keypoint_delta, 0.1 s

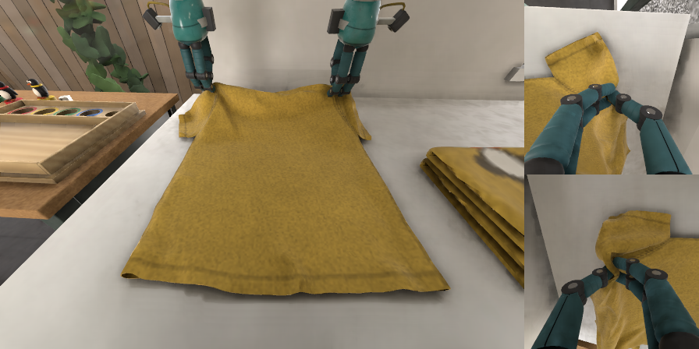R 164 127 432, 2 98 20, 4 20 -98, 0, tips 0 -3 146, 12 9 147, -12 9 147. L -126 125 451, 1 98 21, 14 -21 97, 0, tips 0 3 145, 12 -3 146, -12 -7 147. Base. Head 3 42. Camera 213, 0 67 74, 100 0 0

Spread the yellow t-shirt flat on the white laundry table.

R501510500500500502500500502t500527483i500480490m500479490 L500510500498499506497501498t500475484i500518490m500520490 B500500500
